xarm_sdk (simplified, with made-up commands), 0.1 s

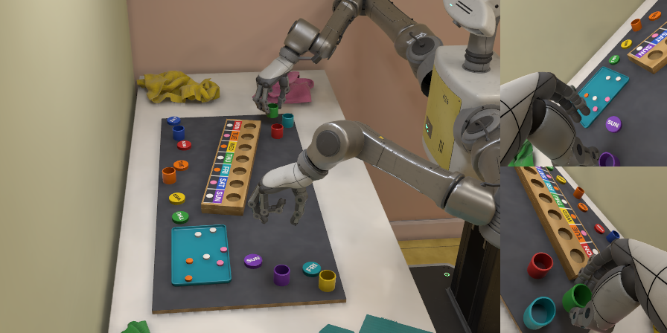R 530 -290 68, 0 0 -100, 91 42 0, 29, tips 15 27 134, 26 73 136, 7 73 135, -11 44 65. L 591 385 165, 0 0 -100, -96 29 0, 46, tips 14 -20 134, 25 -83 136, 6 -82 135, -11 -43 71. Base. Camera 748 1506 1015, -7 -84 -54, -100 8 0
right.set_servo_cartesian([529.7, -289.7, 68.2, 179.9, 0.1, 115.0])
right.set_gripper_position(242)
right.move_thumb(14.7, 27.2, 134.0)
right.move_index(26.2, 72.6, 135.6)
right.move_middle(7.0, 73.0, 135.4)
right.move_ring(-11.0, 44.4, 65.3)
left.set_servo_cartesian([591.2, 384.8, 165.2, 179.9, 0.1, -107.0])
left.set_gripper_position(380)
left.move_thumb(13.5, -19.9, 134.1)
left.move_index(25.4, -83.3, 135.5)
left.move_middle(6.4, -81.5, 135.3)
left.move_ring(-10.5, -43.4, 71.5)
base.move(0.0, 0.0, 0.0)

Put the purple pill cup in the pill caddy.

right.set_servo_cartesian([549.4, -247.0, 82.6, 180.0, 0.1, 115.0])
right.set_gripper_position(119)
right.move_thumb(15.6, 32.2, 132.9)
right.move_index(24.9, 70.0, 135.0)
right.move_middle(7.0, 71.6, 134.9)
right.move_ring(-11.0, 44.5, 65.2)
left.set_servo_cartesian([590.2, 399.8, 127.6, 179.8, 0.1, -110.5])
left.set_gripper_position(344)
left.move_thumb(13.4, -21.4, 134.1)
left.move_index(25.4, -81.1, 135.5)
left.move_middle(6.4, -80.8, 135.3)
left.move_ring(-10.5, -43.4, 69.9)
base.move(-0.1, 0.0, 0.0)
